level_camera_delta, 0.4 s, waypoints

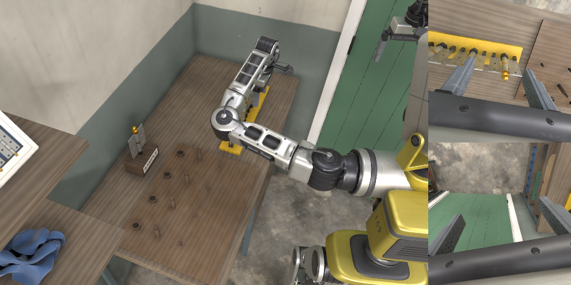R 552 605 852, 0 100 0, -99 0 11, 110. L 167 824 927, 0 100 1, -42 1 -91, 70. Base. Camera 1082, 0 76 65, 100 0 0

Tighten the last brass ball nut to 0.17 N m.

R500500500 L510491474499500500500 B500500500
